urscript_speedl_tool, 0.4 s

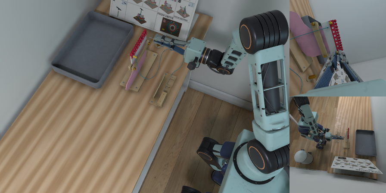R 36 857 682, -90 1 43, -1 -100 0, 8. Base. Camera 1825, -2 89 45, 100 3 0

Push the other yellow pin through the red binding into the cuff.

speedl(in_tool([-0.003, 0.003, 0.011, -0.01, 0.00, -0.01]), a=5)
rq_move(255)
set_base([0.000, 0.000, 0.000])
